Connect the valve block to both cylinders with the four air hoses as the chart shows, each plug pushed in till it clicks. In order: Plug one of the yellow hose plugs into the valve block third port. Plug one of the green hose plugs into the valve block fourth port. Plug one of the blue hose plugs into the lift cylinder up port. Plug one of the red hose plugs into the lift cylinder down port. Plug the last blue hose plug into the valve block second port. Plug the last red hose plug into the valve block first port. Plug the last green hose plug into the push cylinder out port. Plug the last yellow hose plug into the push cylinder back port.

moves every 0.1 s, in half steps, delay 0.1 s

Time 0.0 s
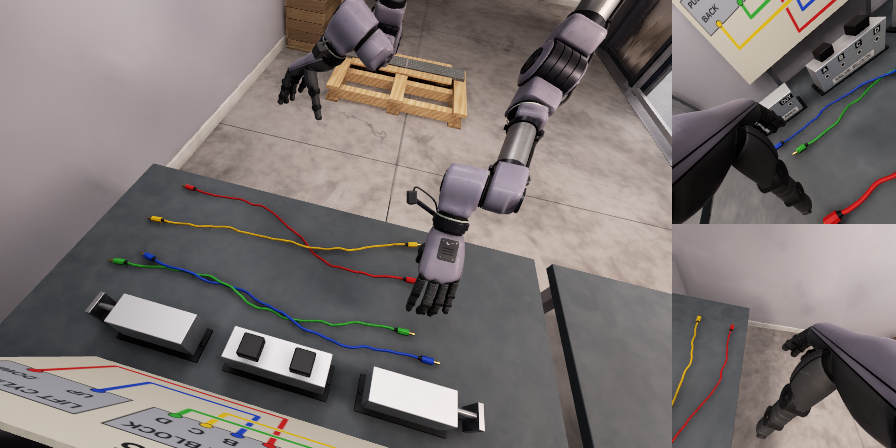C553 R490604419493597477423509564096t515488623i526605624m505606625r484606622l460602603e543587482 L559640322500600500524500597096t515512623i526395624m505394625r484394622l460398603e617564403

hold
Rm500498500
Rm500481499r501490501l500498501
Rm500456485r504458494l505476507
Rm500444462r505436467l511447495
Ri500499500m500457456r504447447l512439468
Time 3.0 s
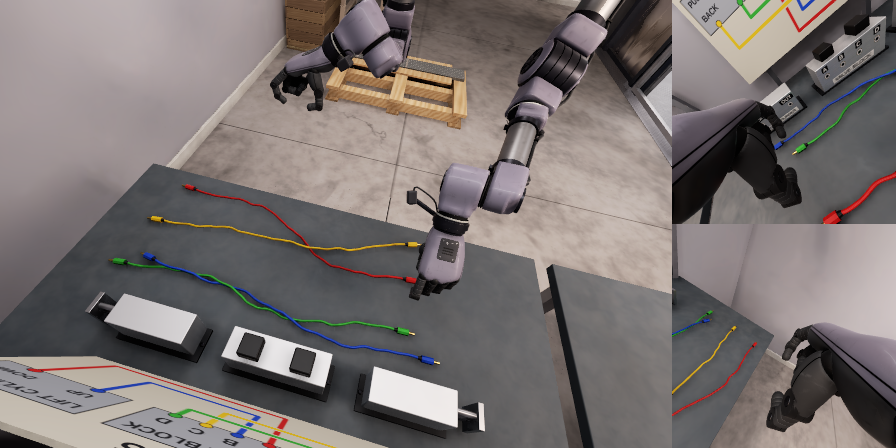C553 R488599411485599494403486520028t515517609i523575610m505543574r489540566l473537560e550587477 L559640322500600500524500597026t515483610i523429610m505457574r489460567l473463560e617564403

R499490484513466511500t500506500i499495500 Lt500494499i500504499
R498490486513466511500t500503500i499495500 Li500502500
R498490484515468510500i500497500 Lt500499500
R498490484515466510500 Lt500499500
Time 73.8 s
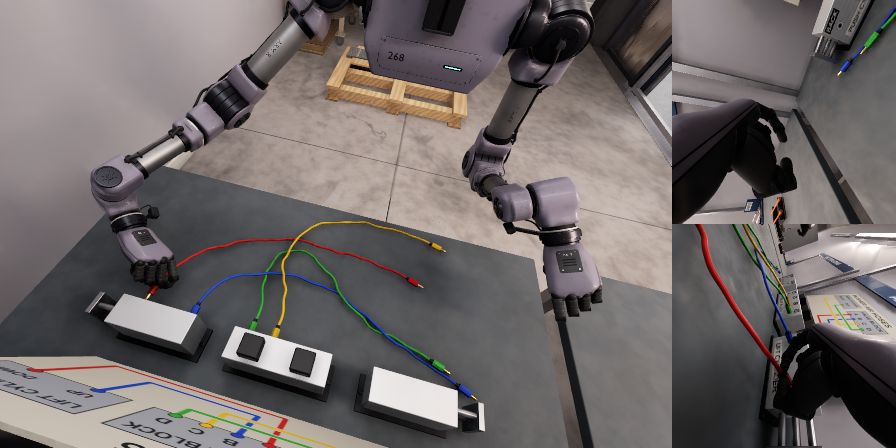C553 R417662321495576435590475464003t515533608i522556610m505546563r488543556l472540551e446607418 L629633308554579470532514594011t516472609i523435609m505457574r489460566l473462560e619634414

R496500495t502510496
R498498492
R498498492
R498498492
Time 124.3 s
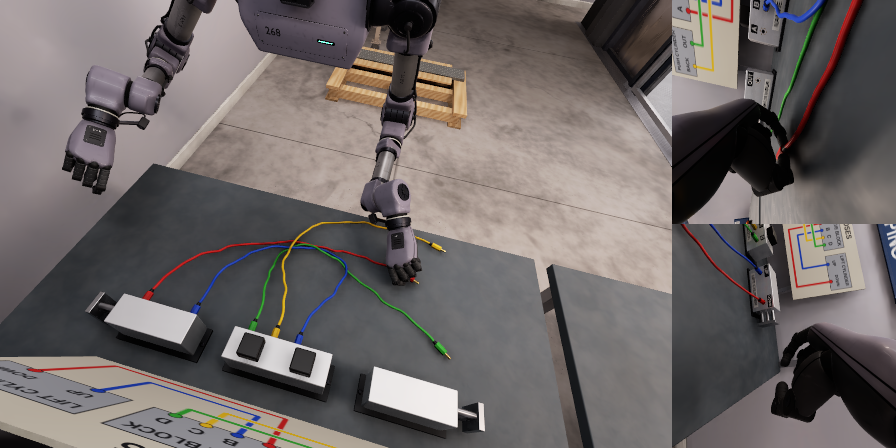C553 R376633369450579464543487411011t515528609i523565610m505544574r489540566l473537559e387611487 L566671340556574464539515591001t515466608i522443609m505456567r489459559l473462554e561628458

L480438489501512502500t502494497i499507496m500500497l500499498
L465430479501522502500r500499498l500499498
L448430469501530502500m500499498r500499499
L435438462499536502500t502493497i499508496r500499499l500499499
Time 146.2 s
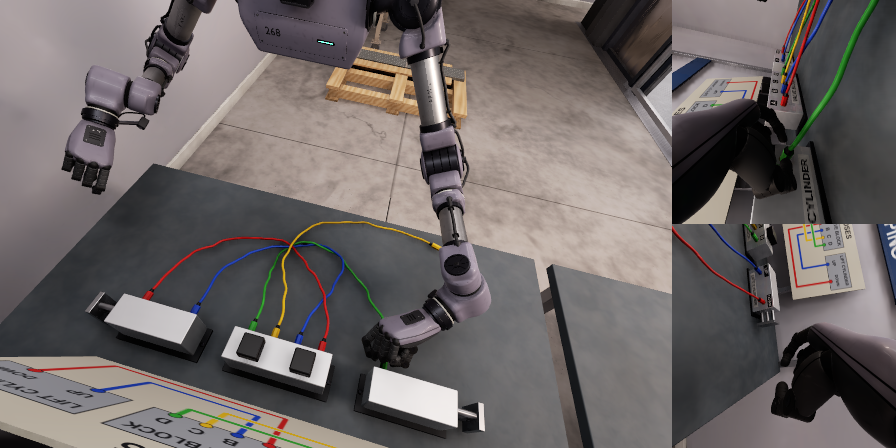C553 R376633369450579464543486411011t515528609i523565610m505544574r489540566l473537559e387611487 L541659285475570433596525490012t515473609i523435610m505456572r489460565l473461557e579619392

L535442567500486500500r500500501
L544454583501476498500l500501501
L548470590501468498500
L548482590502464499500
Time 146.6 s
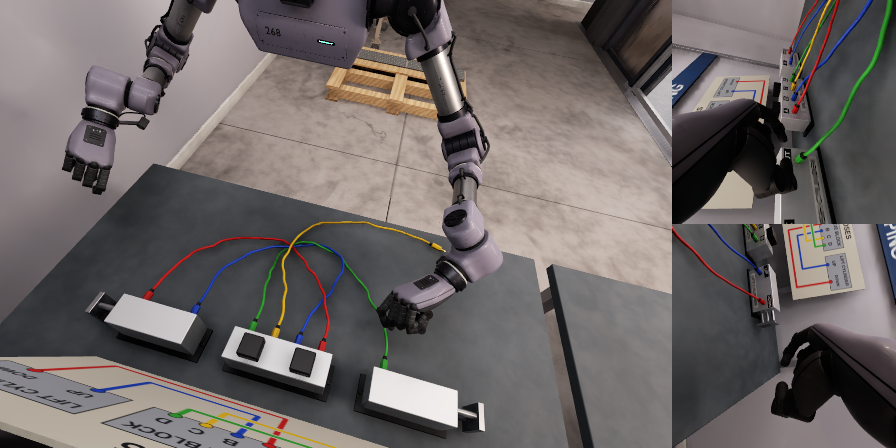C553 R376633369450579464543486411011t515528609i523565610m505544574r489540566l473537559e387611487 L550648300485571431597523503012t516473608i523435610m505456574r489460566l473462560e595616407

L547490586502464499500
L544494581502464499500
L540498574502466499500
L535502565499470498500
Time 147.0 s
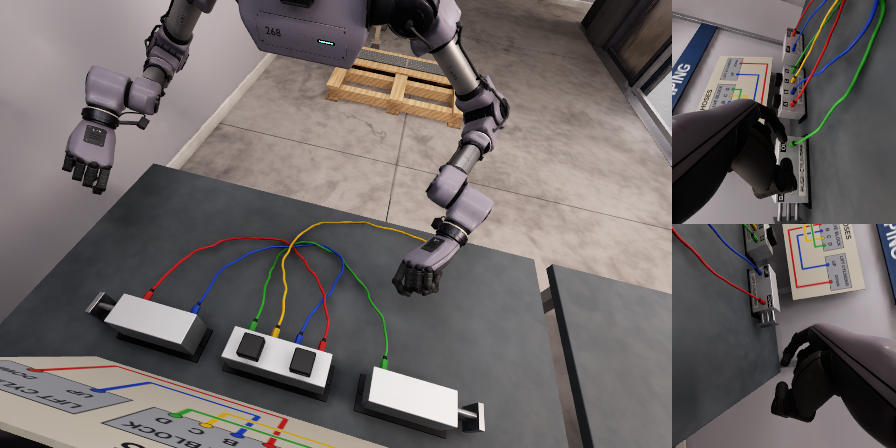C553 R376633369450579464543486411011t515528609i523565610m505544574r489540566l473537559e387611487 L560646318503573432593522529012t516473608i523435610m505456574r489460566l473462560e611605428

L532504555499472498500
L531506550499474498500
L529506544499478498500
L522506535501484498500
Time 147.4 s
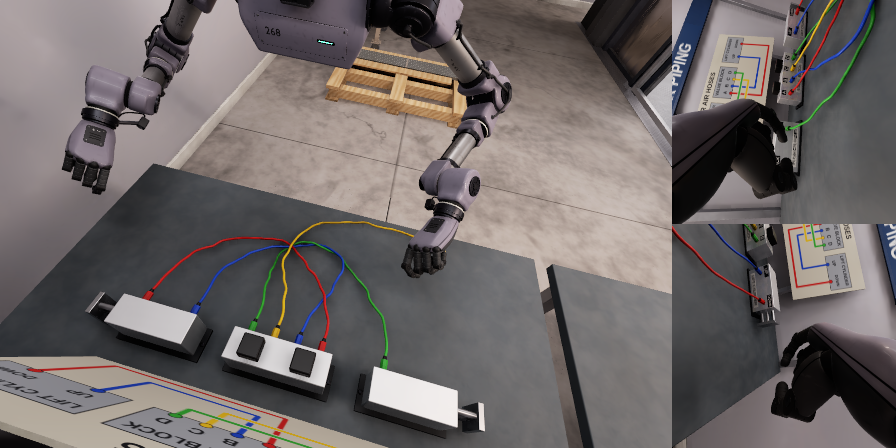C553 R376633369450579464543486411011t515528609i523565610m505544574r489540566l473537559e387611487 L567647330518573434586521546012t516473608i523435610m505456574r489460566l473462560e615599441

L518506528501486498500e532452495
L515506525500486500500e536444480
L515508525500488500500e537440475
L515506525500488500500e526452480
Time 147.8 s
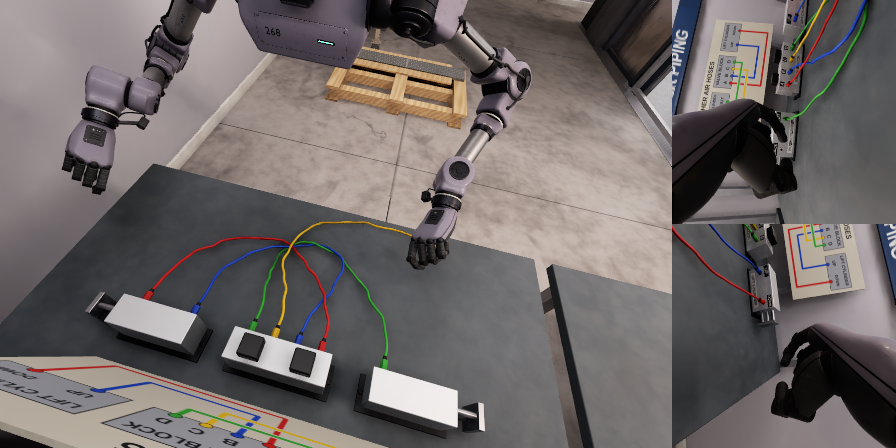C553 R376633369450579464543487411011t515528609i523565610m505544574r489540566l473537559e387611487 L571648336525573437581520555012t516473608i523435610m505456574r489460566l473462560e621589441

L520506534502482499500e517462495
L529510552502472499500e510470520
L537516566502466499500e497490547
L543520573504462499500e482510569
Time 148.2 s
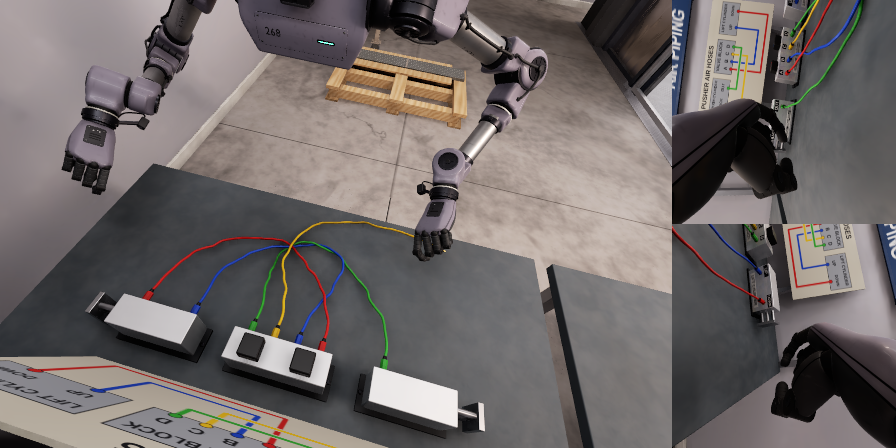C553 R376633369450579464543486411011t515528609i523565610m505544574r489540566l473537559e387611487 L577650345535574442571519568012t516473608i523435610m505456574r489460566l473462560e625581440

L540522570503462497500e464530587
L539526564503462497500e448544596
L534528555503464497500e441546587
L526524540503470497500
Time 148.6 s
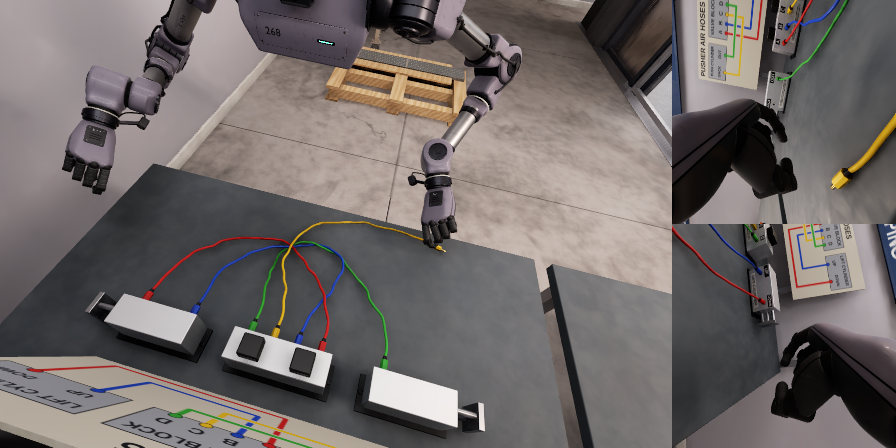C553 R376633369450579464543487411011t515528609i523565610m505544574r489540566l473537559e387611487 L587656361552574458547516587012t516473608i523435610m505456574r489460566l473462560e615588462

L516522527501478498500
L511522516502486499500
L505518509500492500500
hold
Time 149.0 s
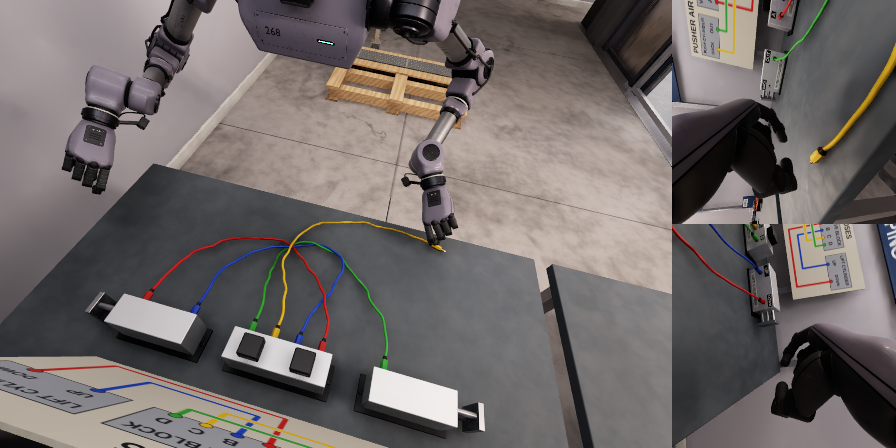C553 R376633369450579464543487411011t515528609i523565610m505544574r489540566l473537559e387611487 L589660365557574465537515592012t516473608i523435610m505456574r489460566l473462560e608593468

hold
hold
hold
L500520500
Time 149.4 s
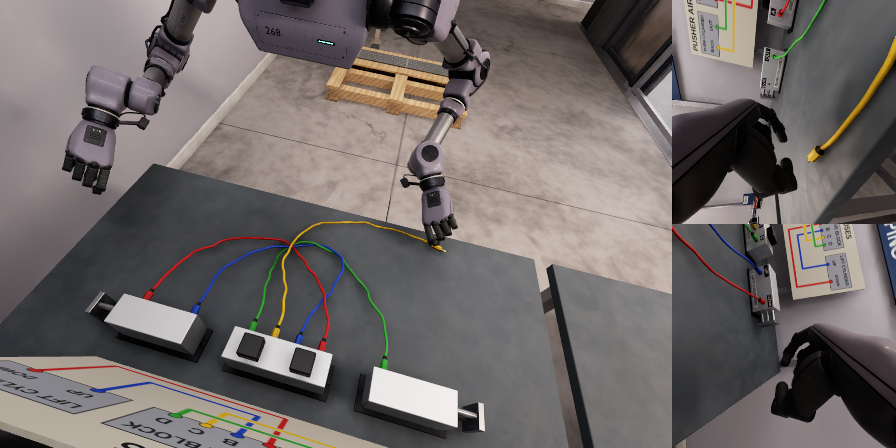C553 R376633369450579464543486411011t515528609i523565610m505544574r489540566l473537559e387611487 L589660366557574465536515592012t516473608i523435610m505456574r489460566l473462560e606595470

L500538500502502499500
L500548500
L500544500
L500536500
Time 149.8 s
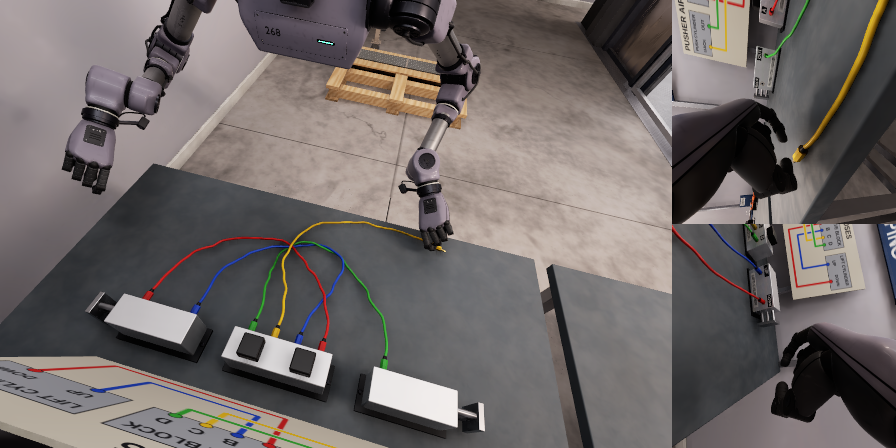C553 R376633369450579464543487411011t515528609i523565610m505544574r489540566l473537559e388611487 L590668366557574465537514592012t516473608i523435610m505456574r489460566l473462560e602599471

L500524500
L502516499
L500510500
hold
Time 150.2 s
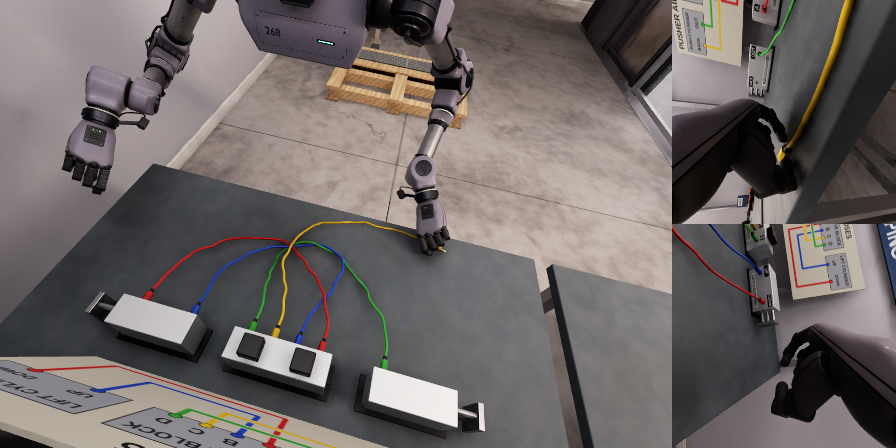C553 R376633369450579464543487411011t515528609i523565610m505544574r489540566l473537559e387611487 L590673366557574465537514592012t515472608i523435610m505456574r489460566l473462560e598602471

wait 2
Lt501497500i500504500
Lt501495500i500505500
hold
Lt500497500i499505500
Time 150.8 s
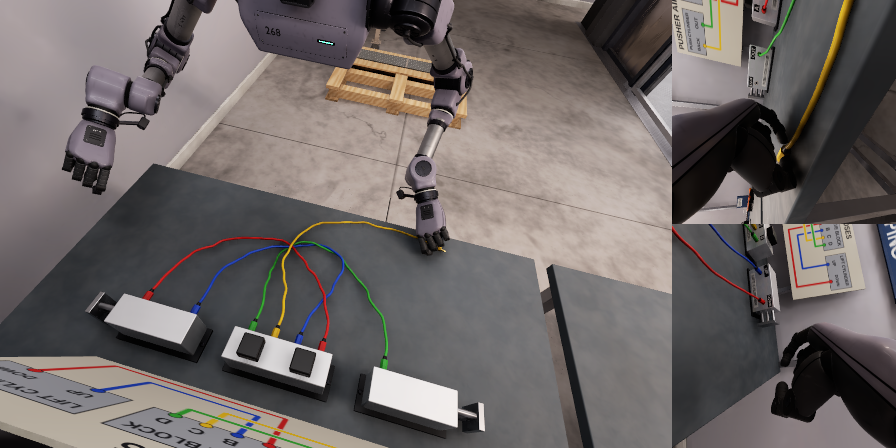C553 R376633369450579464543487411011t515528609i523565610m505544574r489540566l473537559e387611487 L589673365557574465537515592007t516469608i522439609m505456574r489460566l473462560e598603471

L502502501t500498500i500505500
Lt500498500i500505500
Lt500502500i500501500
Lt501495497i500505497m500500499r500500499l500500499
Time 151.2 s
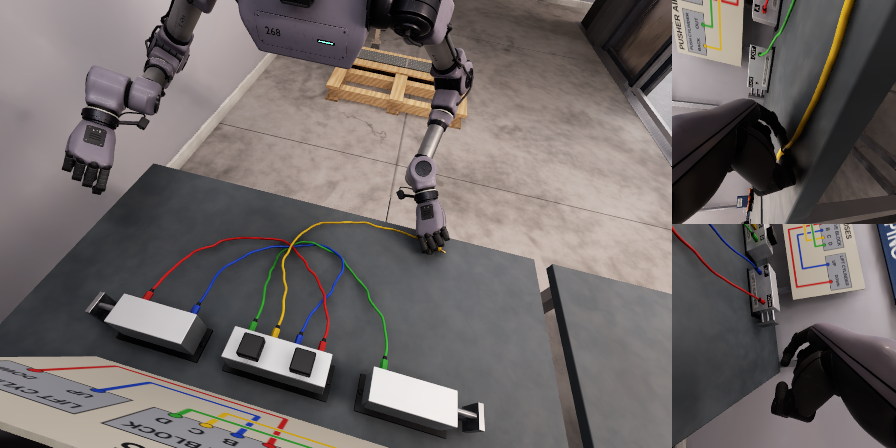C553 R376633369450579464543486411011t515528609i523565610m505544574r489540566l473537559e387611487 L589673365557574465537515592004t516468609i522442610m505456574r489460566l473462560e598603471

Lt501489494i499510494m500500497r500500497l500500497
Lt502484492i499513492
Lt501490496i499509495m500500497r500500497
Lt502490496i499510494m500500497r500500497l500500498
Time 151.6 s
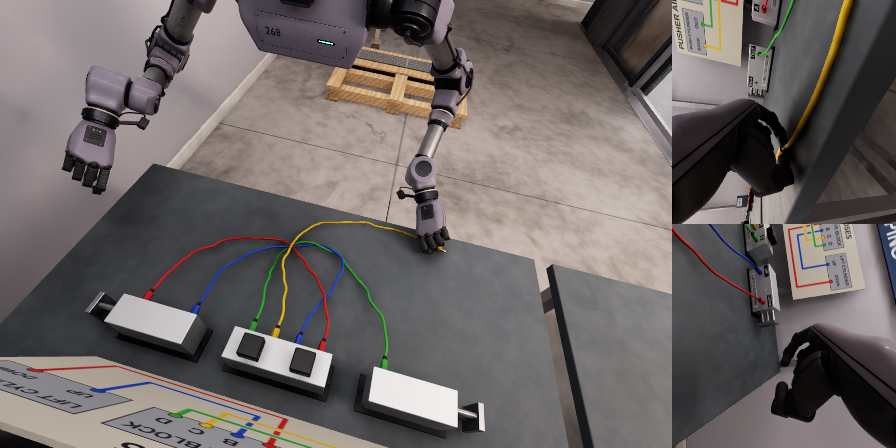C553 R376633369450579464543487411011t515528609i523565610m505544574r489540566l473537559e387611487 L590673366557574465537514592002t515466607i522443609m505456571r489460563l473462557e598603471

L500498500t503487494i499513492m500500497l500500498
L500488500m500500497r500500497l500500498
L499472496m500500497r500499497l500500498
L496452487t502492497i499509495m500500497l500499498
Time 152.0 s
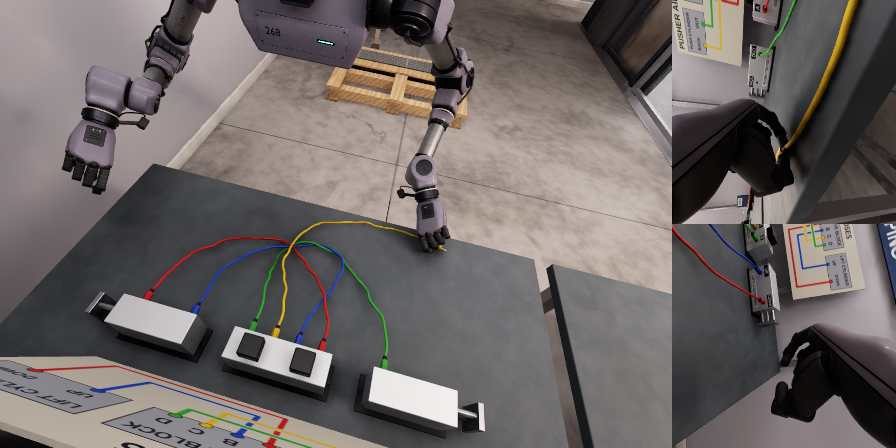C553 R376633369450579464543487411011t515528609i523565610m505544574r489540566l473537559e387611487 L590671366557574465537514592002t514466607i522443609m505456567r489460560l473462555e599602471

L494440473t502494498i499507497m500500497r500499497l500499498
L490430451m500500497l500499498
L484432430t502493498i499508496m500499498r500499498l500499498
L479440412500502500500
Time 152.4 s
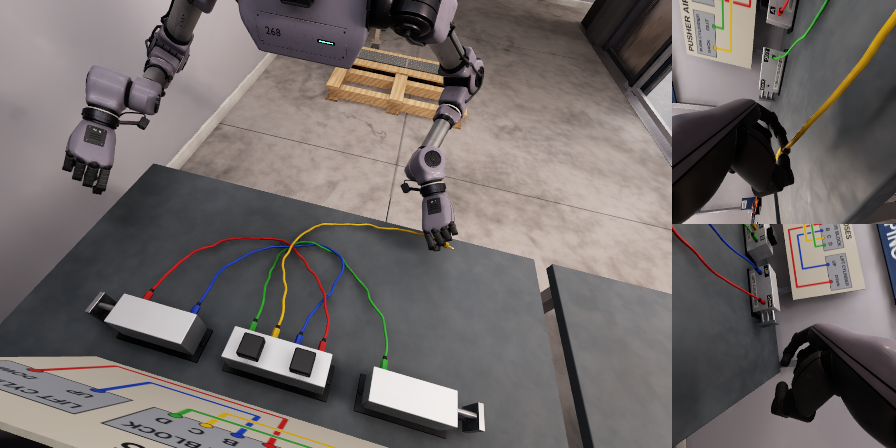C553 R376633369450579464543487411011t515528609i523565610m505544574r489540566l473537559e387611487 L588658358557574465537514592002t515466608i522443609m505456564r488459557l473461552e604600467

L478454407500504500500t502491496i499510494r500498499l500499499
L479466402498512501500t503489495i499511493l500499499
L479478402499522502500t503487494i499512492
L478486400499528502500t503486494i499514491
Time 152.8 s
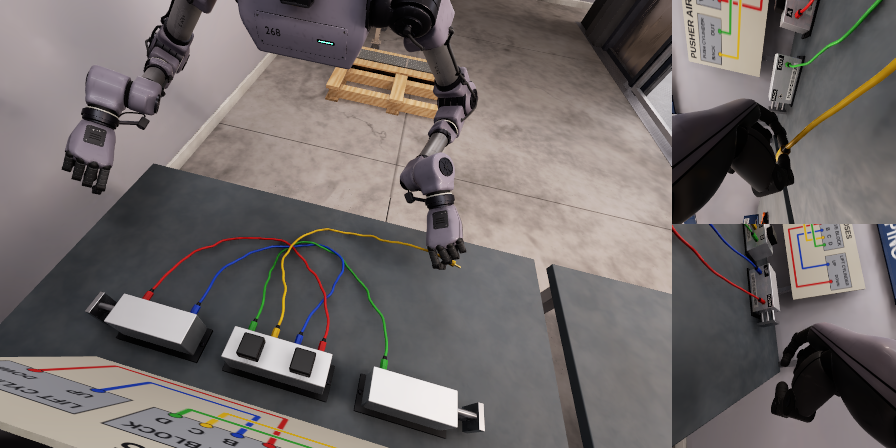C553 R376633369450579464543487411011t515528609i523565610m505544574r489540566l473537559e388611487 L583650338554575461543515589002t515466608i522443609m505455563r488457555l472460551e600610454

L480494398499532502500t504484493i499515490
L479502404499534502500
L482508414499536504500
L483514424499538504500
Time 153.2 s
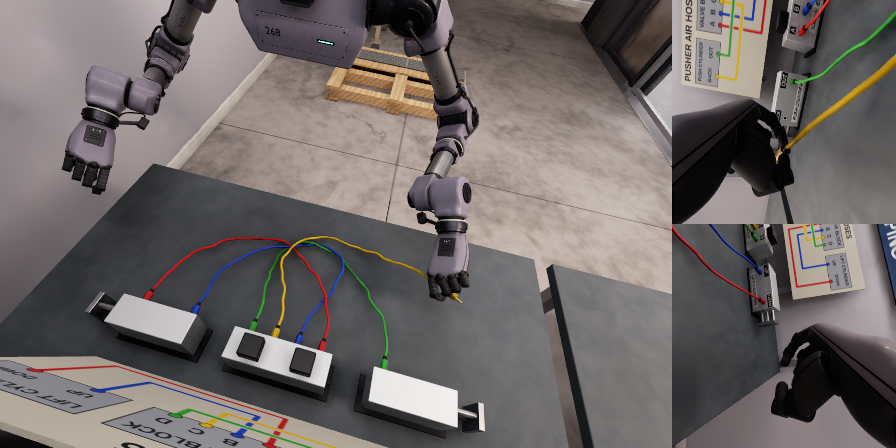C553 R376633369450579464543487411011t515528609i523565610m505544574r489540566l473537559e388611487 L579649317542576450562516577002t515466608i522443610m505455563r488457555l472460551e599616437

L485516432501540504500
L487520439501538504500
L491522446499538504500
L493524454499538504500
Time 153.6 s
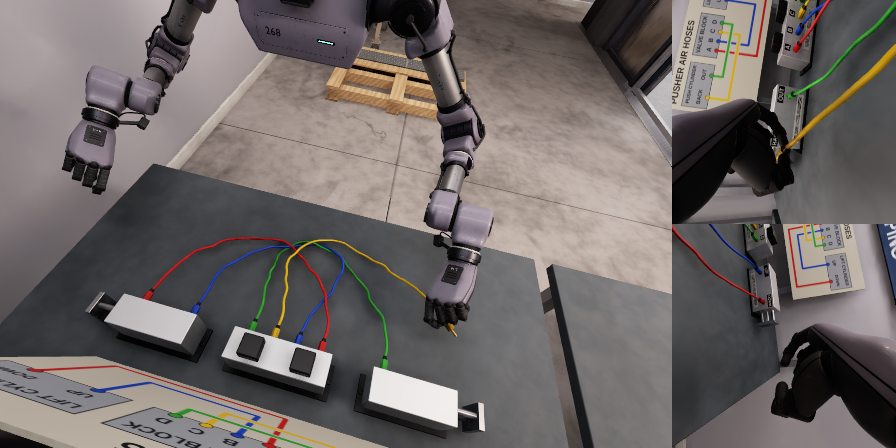C553 R376633369450579464543487411011t515528609i523565610m505544574r489540566l473537559e388611487 L575653302525577441581518557002t515466608i522443610m505455563r488457555l472460551e599616424

L493522460501538504500
L494522464501538504500
L493522469501538504500
L494520473501538504500
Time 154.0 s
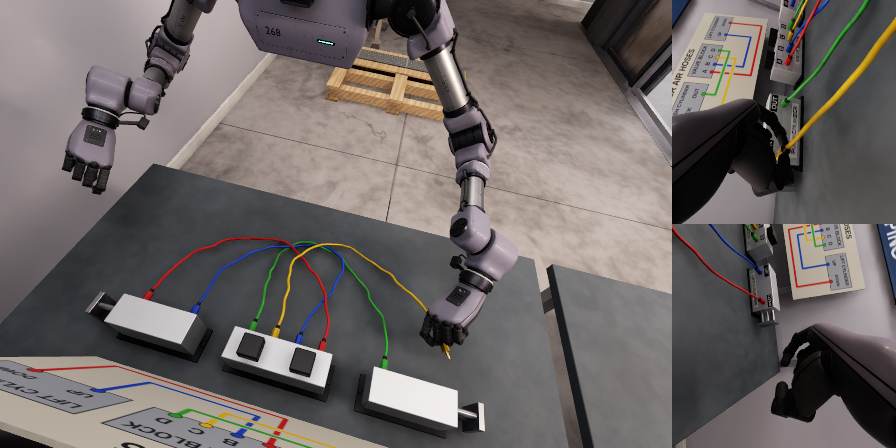C553 R376633369450579464543487411011t515528609i523565610m505544574r489540566l473537559e388611487 L573657293506577436592520532002t515466608i522443610m505455563r488457555l472460551e600613411

L495518474502538506500
L495514474502538506500
L494510477501538504500
L494506479501532502500
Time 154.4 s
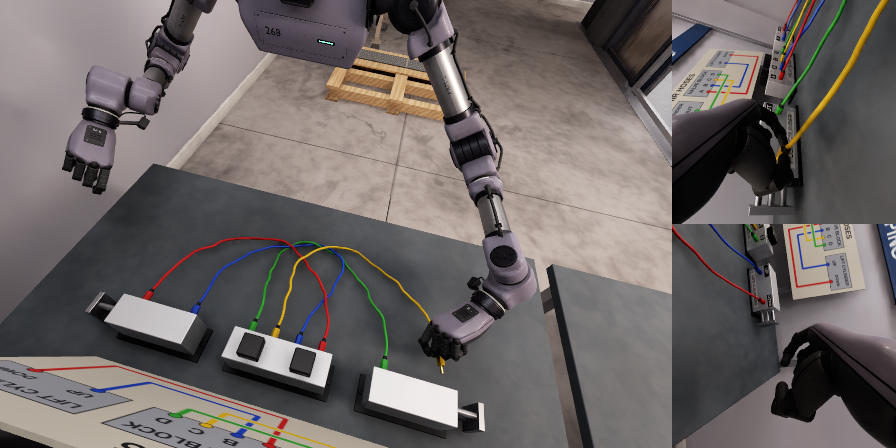C553 R376633369450579464543487411011t515528609i523565610m505544574r489540566l473537559e388611487 L570661287484576438597523503002t515466608i522443610m505455563r488457555l472460551e595610393

L495504481501524502500t504487493
L496502487501516502500t504485493i499516489
L497502490501510502500t503487494i499514491m500500499
Lt502492497i499510494
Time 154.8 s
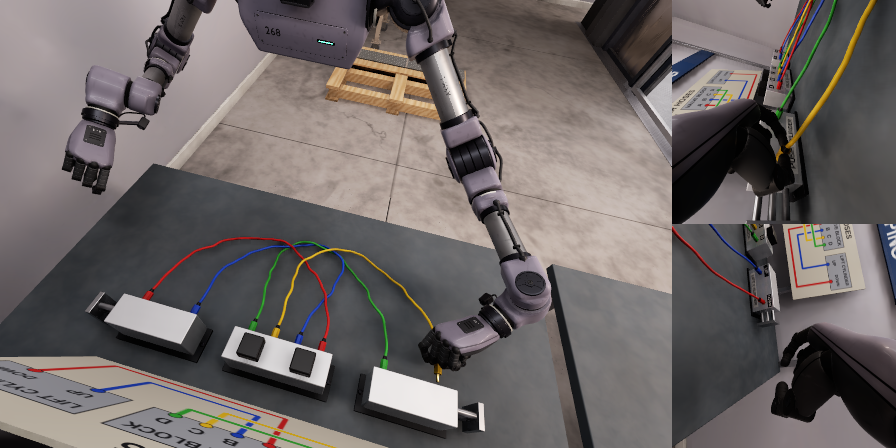C553 R376633369450579464543487411011t515528609i523565610m505544574r489540566l473537559e388611487 L569661284474576440596525490002t515466608i522443610m505455563r488457555l472460551e589607383

Lt502494498i499508495
hold
hold
hold
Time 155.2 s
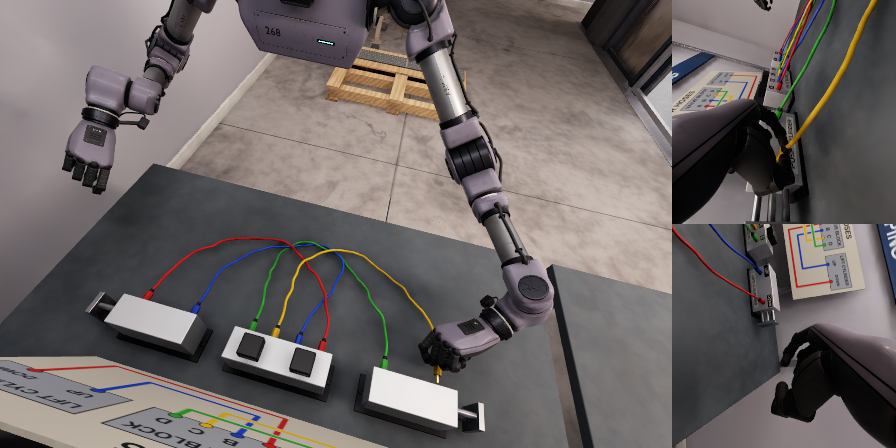C553 R376633369450579464543487411011t515528609i523565610m505544574r489540566l473537559e387611487 L569662284474576440596525489003t516466608i522443610m505455562r488457555l472460551e589607382

Lt502492497i499509495
L499498496i499510494
L498498492
L497498490
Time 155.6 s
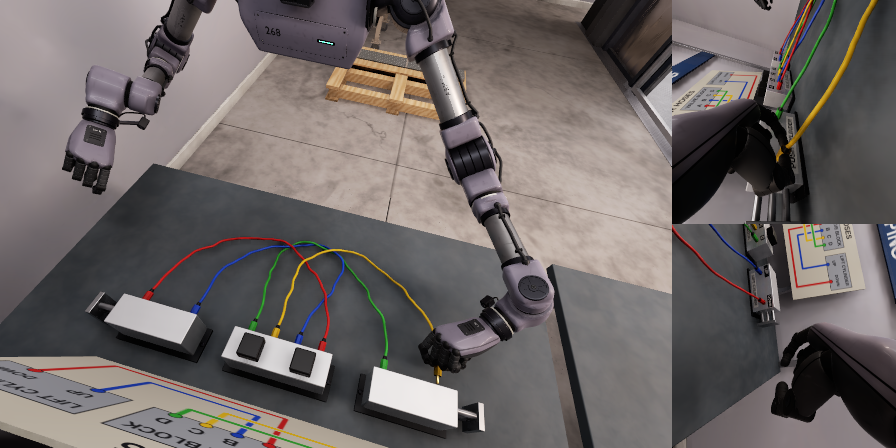C553 R376633369450579464543487411011t515528609i523565610m505544574r489540566l473537559e387611487 L569661283474576440596525489002t516467608i522443610m505455562r488457555l472460551e588606381

L500498492
L500498494
L500498494
L498498492
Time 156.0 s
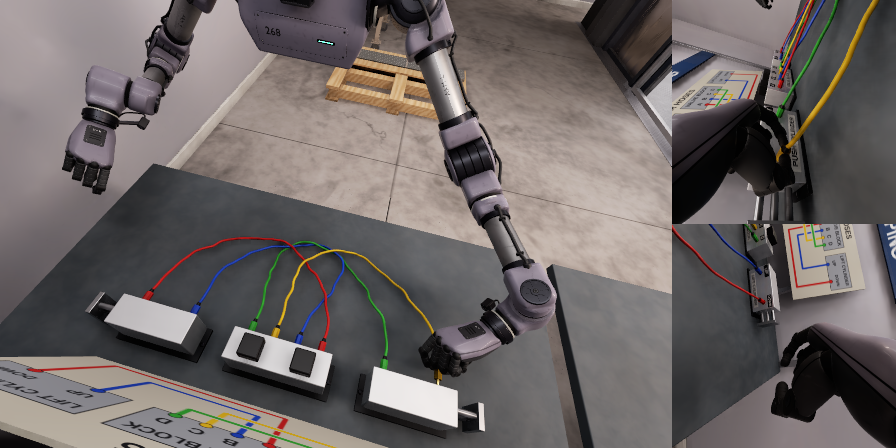C553 R376633369450579464543487411011t515528609i523565610m505544574r489540566l473537559e387611487 L569661282474576440596525489002t516467608i522443610m505455562r488457555l472460551e587606380

L498498492
L498498492
L498498494
L498498492
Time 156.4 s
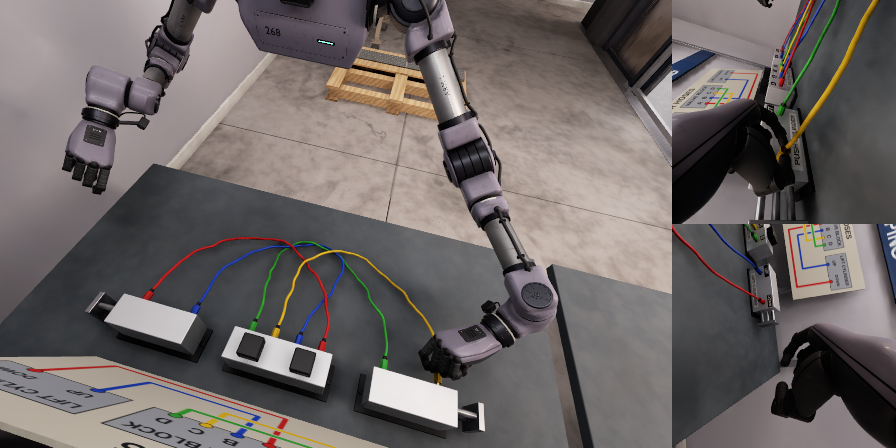C553 R376633369450579464543487411011t515528609i523565610m505544574r489540566l473537559e387611487 L568661280474576440596525489003t516467608i522443610m505455562r488457555l472460551e586605378

L498498492t502490496i499511493
L498498492t502488495i499513492
Lt502486493i499514490
Lt503484492i499516489
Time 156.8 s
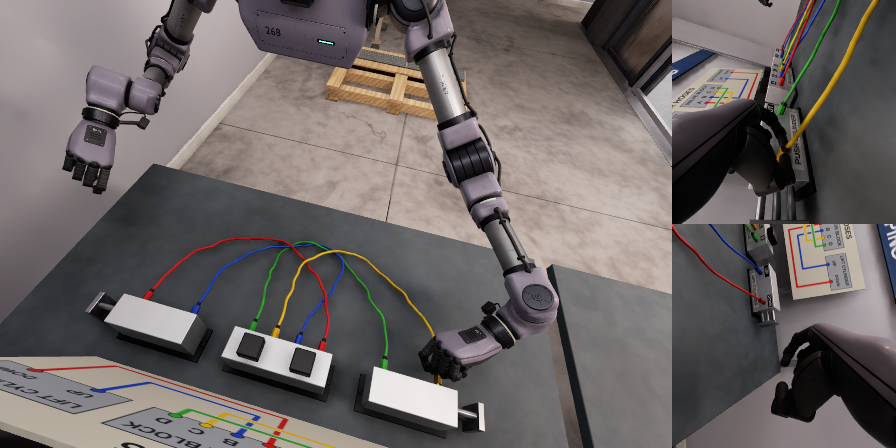C553 R376633369450579464543487411011t515528609i523565610m505544574r489540566l473537559e387611487 L568661280474576441596525490002t516466608i522443609m505455562r488457555l472460551e585605377

Lt503482491i499518487
Lt503480490i498519486
hold
hold
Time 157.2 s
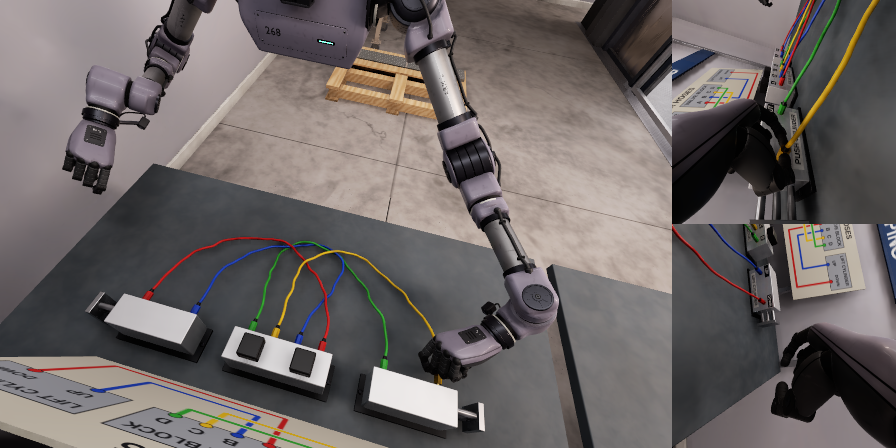C553 R376633369450579464543487411011t515528609i523565610m505544574r489540566l473537559e387611487 L568661280474576441596525490002t516466608i522443609m505455562r488457555l472460551e585605377

L498498494496498501500t504479489i499520485
L498498494490496503500t504478488i499521484
L498498494488496501500i498521483
L498498492488498501500
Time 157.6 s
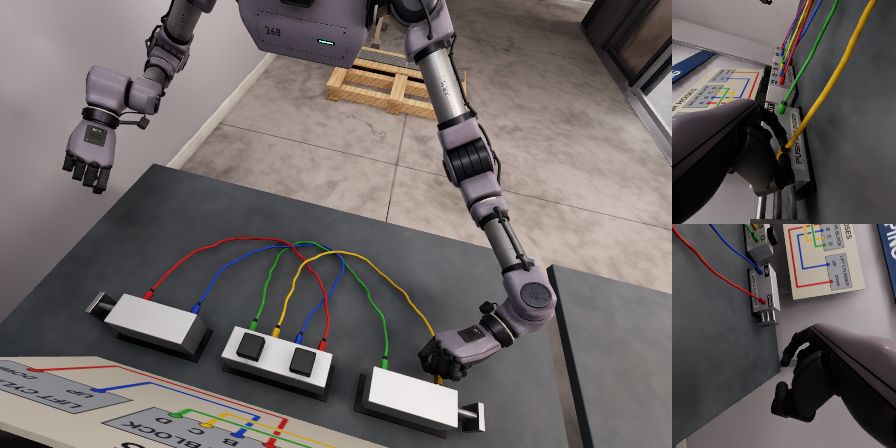C553 R376633369450579464543487411011t515528609i523565610m505544574r489540566l473537559e387611487 L568661280474573437596526490002t516466608i522443609m505455562r488457555l472460551e586605378

L497496488492498502500
L497494482
L496492478
L495494481
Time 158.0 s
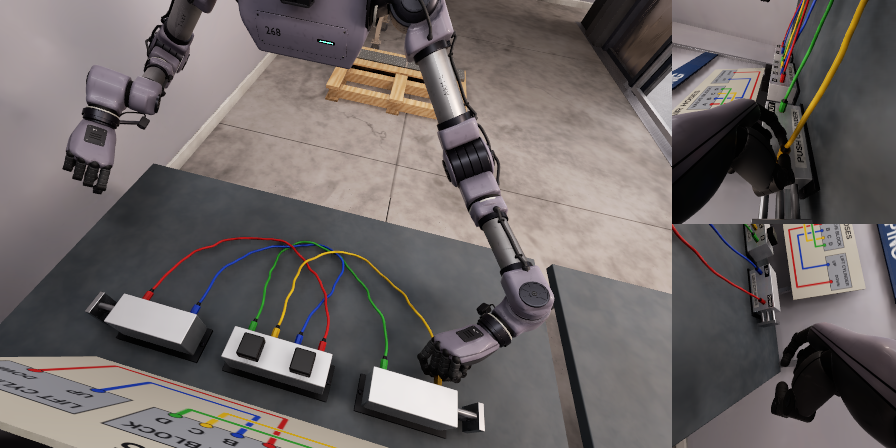C553 R376633369450579464543487411011t515528609i523565610m505544574r489540566l473537559e387611487 L568661278474571434596526490002t515466608i522443609m505455562r488457555l472460551e586606379

L495492476
L494492473
L494492471t503477487i498521485
L494490471
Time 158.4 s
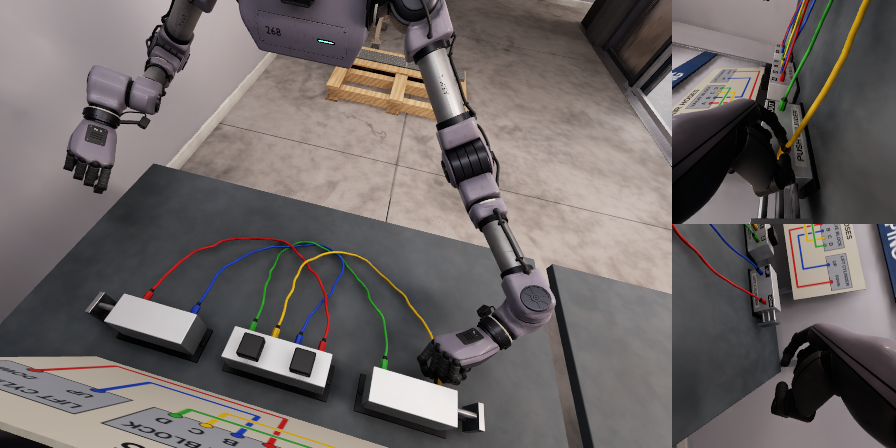C553 R376633370450579464543487411011t515528609i523565610m505544574r489540566l473537559e387611487 L567661277474571435596526490003t516466608i522443609m505455562r488457555l472460551e585605377

L494492477
hold
hold
hold
L498494486
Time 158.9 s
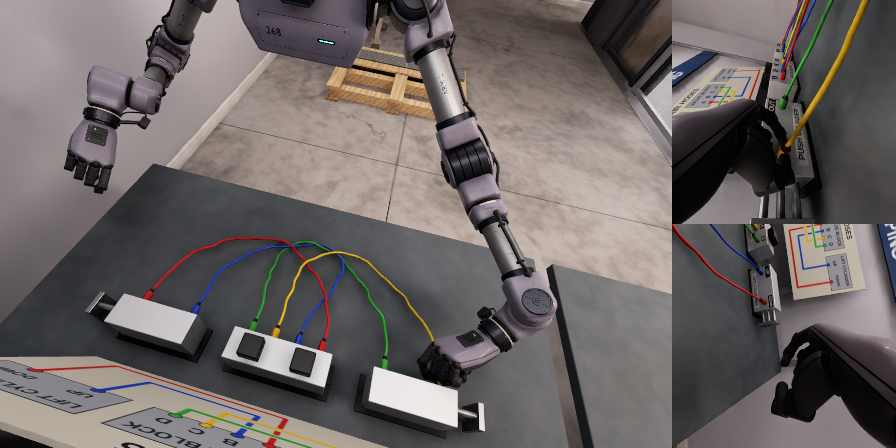C553 R376633370450579464543487411011t515528609i523565610m505544574r489540566l473537559e387611487 L567661276474571435596526490003t516466608i522443609m505455562r488457555l472460551e583604375

L501498496
L501500504
L503502510
L503504510t504479488i499520485
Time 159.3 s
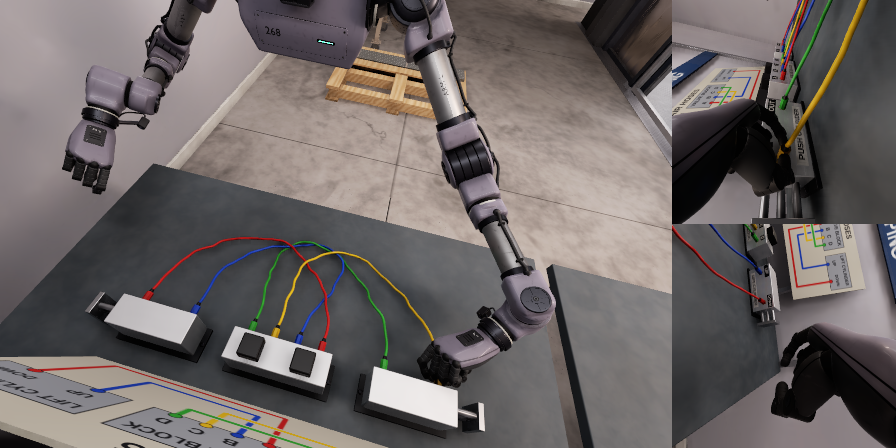C553 R376633369450579464543486411011t515528609i523565610m505544574r489540566l473537559e387611487 L567661277474570434596526490002t515466608i522443610m505455562r488457555l472460551e585605378

Lt505483490i499517488
Lt506480489i499519486
Lt506478487i498520484
Lt505482490i499517488
L499502504t502494497i500506496
L501502502t500501500i500500499
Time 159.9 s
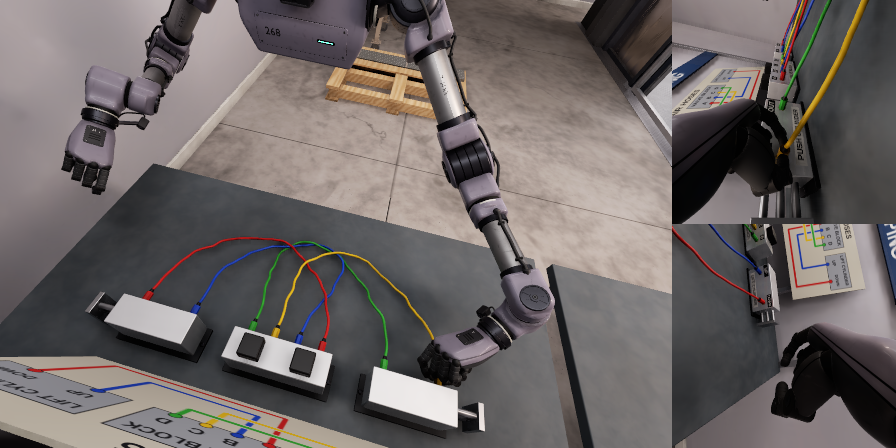C553 R376633369450579464543486411011t515528609i523565610m505544574r489540566l473537559e387611487 L568661277474570434596526490002t513466608i522443610m505455562r488457555l472460551e585606378

L501502502i500499500
L501502502499500498500t500502500i500499500
Li500499500
Lt500503500i500497500
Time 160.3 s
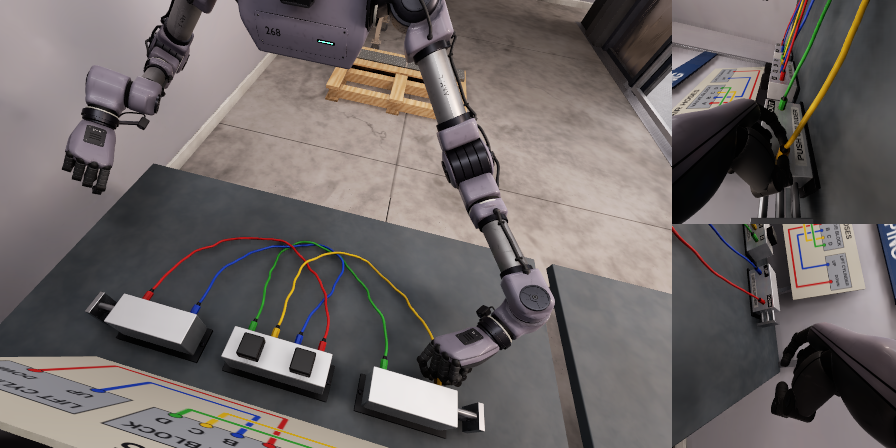C553 R376633369450579464543487411011t515528609i523565610m505544574r489540566l473537559e387611487 L568661277475570434596525490004t513467608i522442610m505455562r488457555l472460551e585606378

Lt501507500i501492499m500501503r500501503l500501502
Lt502506500i501493499m500502507r500501505l500501504
Lt502503500i501496499m500502508r500501505l500501505
L500496500i500499500m500501507r500501505l500501505
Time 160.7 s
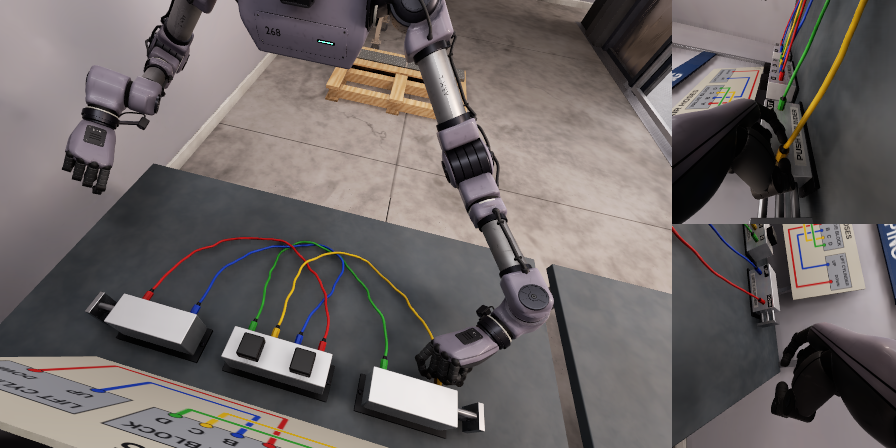C553 R376633369450579464543487411011t515528609i523565610m505544574r489540566l473537559e387611487 L568661277475570434596525490012t514473608i522435609m505456565r488457558l472461552e585606378

L502480506t500503500i500496500m500500505r500501505l500501504
L504460513500498500500t501507500i501493500m500499504r500501504l500501504
L509442524501490498500t500510500i501490500r500501503
L510430535503482495500t500511503i501489503r500501502
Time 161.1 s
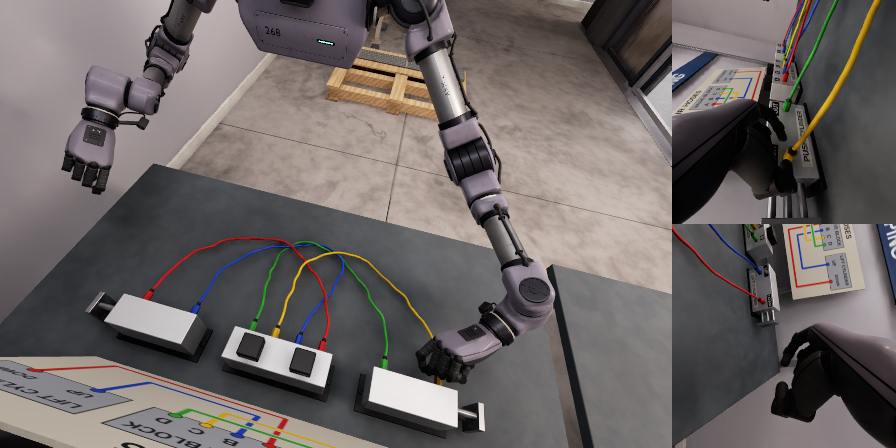C553 R376633369450579464543486411011t515528609i523565610m505544574r489540566l473537559e387611487 L568655279476571433597525492019t515478608i523430609m505457573r489459564l473462559e592607386

L509432541503474495500t500510507i501490508
L508442542503470495500t500508508i500492508
L509452545502466493500
L509460547502466493500
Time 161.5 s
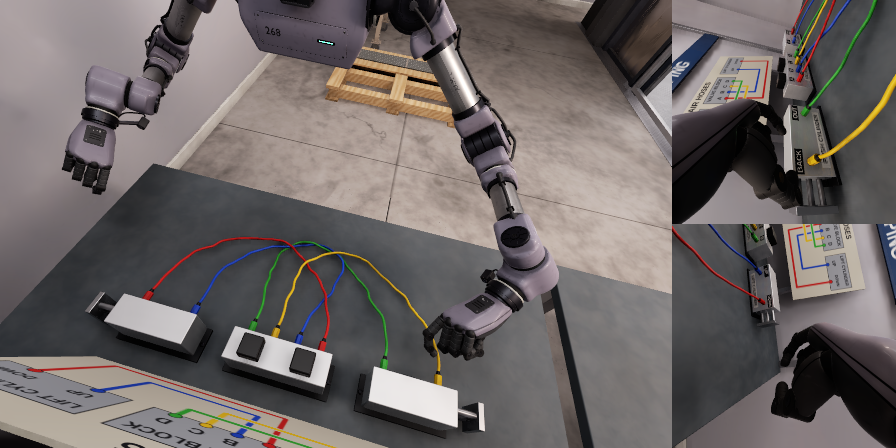C553 R376633369450579464543486411011t515528609i523565610m505544574r489540566l473537559e387611487 L571643286491573432597521509036t515488614i524418616m505456574r489460566l473462560e604605399

L509470545501472496500
L509478541501478496500
L508484537499484496500
L506490529499490498500
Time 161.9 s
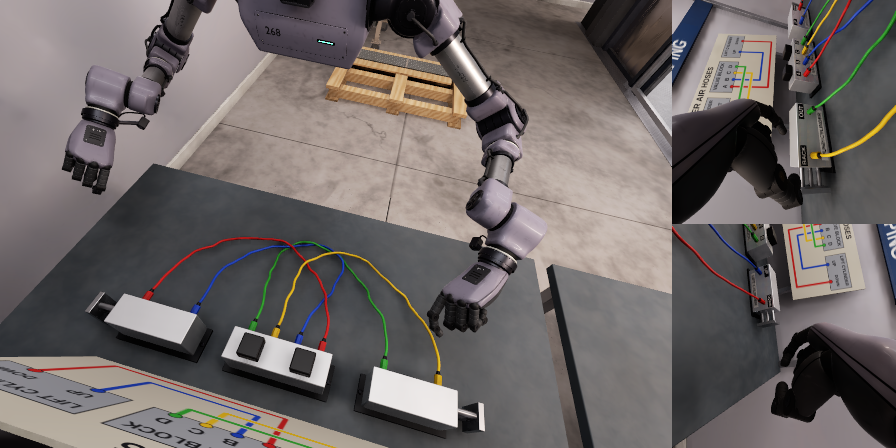C553 R376633369450579464543486411011t515528609i523565610m505544574r489540566l473537559e387611487 L573637296508574434594516529039t515490617i524417618m505456574r489460566l473462560e614599412

L505496517
L502498506500498500500
L500500500
hold
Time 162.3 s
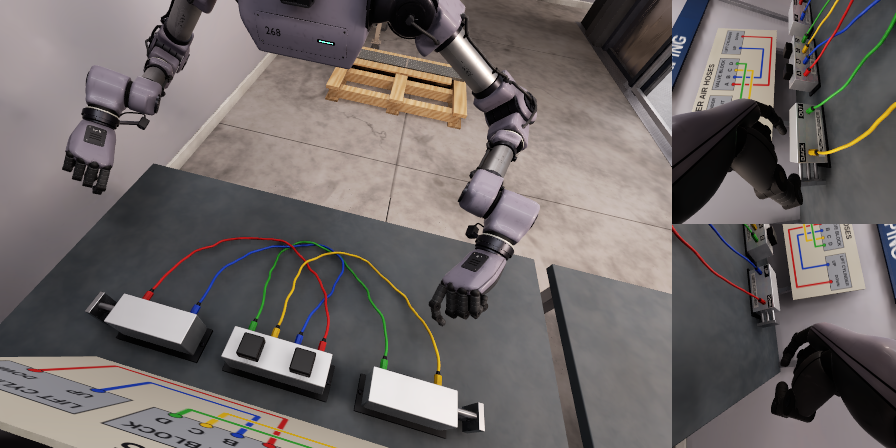C553 R376633369450579464543486411011t515528609i523565610m505544574r489540566l473537559e387611487 L574635300512574434593515534039t515490617i524417618m505456574r489460566l473462560e618594415

hold
hold
hold
hold
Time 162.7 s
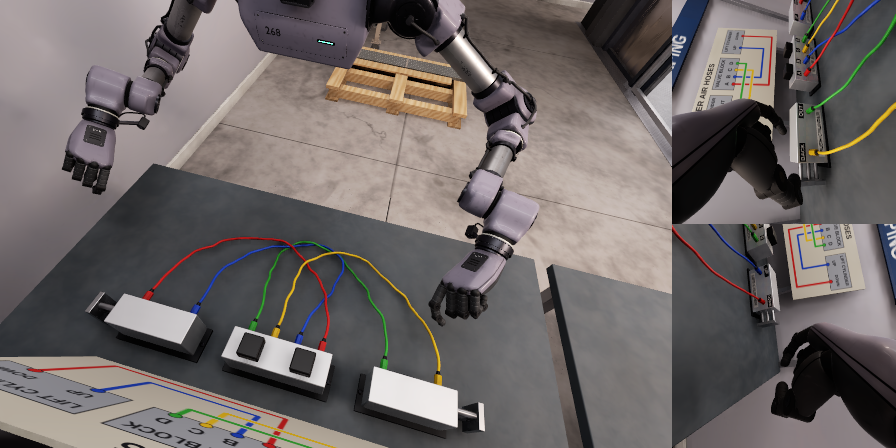C553 R376633369450579464543487411011t515528609i523565610m505544574r489540566l473537559e387611487 L574635300512574434593515534039t515490617i524417618m505456574r489460566l473462560e617594415

hold
hold
hold
hold
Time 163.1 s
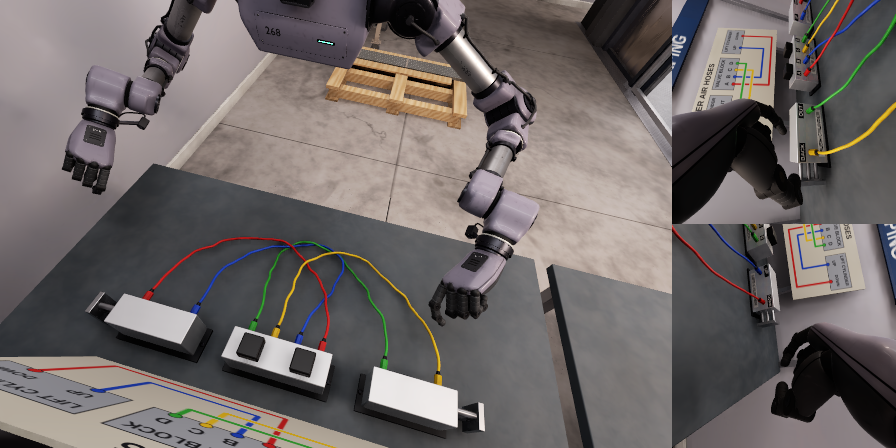C553 R376633369450579464543487411011t515528609i523565610m505544574r489540566l473537559e387611487 L574635300512574434593515534039t515490617i524417618m505456574r489460566l473462560e617594415

done
